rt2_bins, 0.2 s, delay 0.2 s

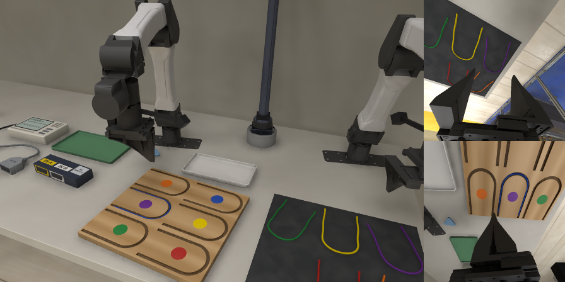R 342 -262 116, 0 -1 -100, 100 3 0, 0. L 398 295 143, 6 -1 -100, -5 100 -2, 75. Camera 945 -10 522, -86 -15 -49, -17 99 0

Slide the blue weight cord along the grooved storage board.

0 134 128 107 128 128 111 255 128 128 128 128 128 128 0
